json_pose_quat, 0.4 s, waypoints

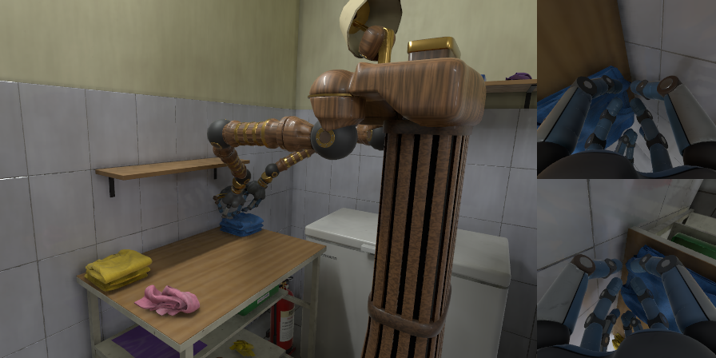R 868 -310 112, 58 19 -79, -71 60 -37, 27, tips 0 -23 179, 23 0 179, 1 23 178, -23 0 178. L 863 -157 113, 58 -19 -79, 73 55 40, 26, tips 0 23 179, 23 0 179, 0 -23 179, -23 0 179. Base. Camera -273 1060 592, 57 -81 -17, -81 -58 3
{"right": {"position": [0.868, -0.310, 0.112], "rotation": [0.318, -0.444, 0.836, -0.055], "gripper": 0.027, "thumb": [0.000, -0.023, 0.179], "index": [0.023, 0.000, 0.179], "middle": [0.001, 0.023, 0.178], "ring": [-0.023, 0.000, 0.178]}, "left": {"position": [0.863, -0.157, 0.113], "rotation": [0.314, 0.470, 0.823, 0.064], "gripper": 0.026, "thumb": [0.000, 0.023, 0.179], "index": [0.023, 0.000, 0.179], "middle": [0.000, -0.023, 0.179], "ring": [-0.023, 0.000, 0.179]}, "base": [0.000, 0.000, 0.000]}

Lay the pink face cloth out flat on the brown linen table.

{"right": {"position": [0.732, -0.308, 0.167], "gripper": 0.028, "thumb": [0.000, -0.024, 0.179], "index": [0.024, 0.000, 0.179], "middle": [0.000, 0.024, 0.178], "ring": [-0.024, 0.000, 0.179]}, "left": {"position": [0.725, -0.083, 0.153], "rotation": [0.313, 0.470, 0.823, 0.065], "middle": [0.001, -0.023, 0.179], "ring": [-0.023, 0.000, 0.180]}}
